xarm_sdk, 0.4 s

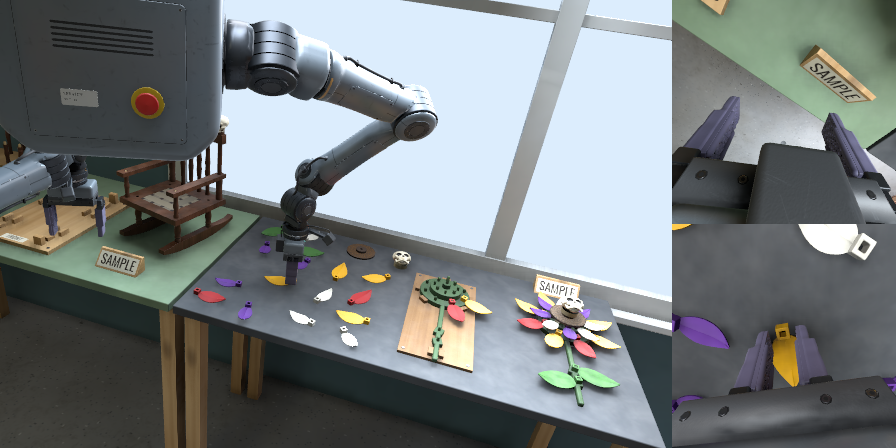R 214 -347 21, 0 0 -100, -99 16 0, 27. L 250 170 123, 0 0 -100, 0 -100 0, 94. Base. Camera -874 -181 739, 87 -21 -45, -17 -98 13
right.set_servo_cartesian([214.0, -346.8, 20.5, 179.9, -0.2, -99.1])
right.set_gripper_position(243)
left.set_servo_cartesian([250.2, 169.7, 123.2, -180.0, 0.0, 0.0])
left.set_gripper_position(850)
base.move(0.0, 0.0, 0.0)

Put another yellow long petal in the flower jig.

right.set_servo_cartesian([213.6, -346.7, 17.3, 179.9, -0.2, -99.1])
right.set_gripper_position(90)
left.set_servo_cartesian([249.9, 169.5, 123.1, -180.0, 0.0, 0.0])
base.move(-0.2, 0.1, 0.0)
